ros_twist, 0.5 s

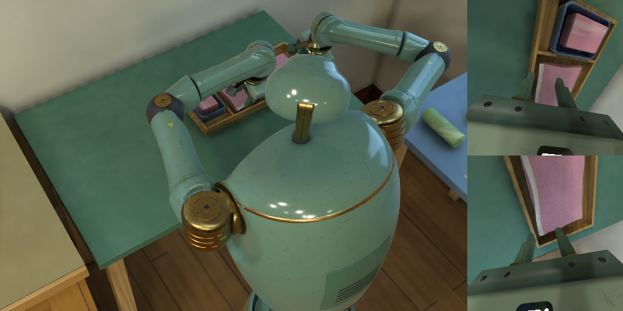R 497 -339 924, 33 -1 -94, 94 0 33, 41. L 497 -118 924, 33 0 -95, 95 0 33, 42. Base. Camera -469 564 2169, 51 -34 -79, -55 -84 1

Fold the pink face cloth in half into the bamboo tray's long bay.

right_twist: {linear: {x: -0.050, y: -0.001, z: 0.169}, angular: {x: -0.01, y: 0.31, z: 0.00}}
right_gripper: {position: 0.101}
left_twist: {linear: {x: -0.049, y: 0.000, z: 0.169}, angular: {x: -0.01, y: 0.33, z: 0.00}}
left_gripper: {position: 0.100}
cmd_vel: {linear: {x: 0.000, y: 0.000}, angular: {z: 0.000}}
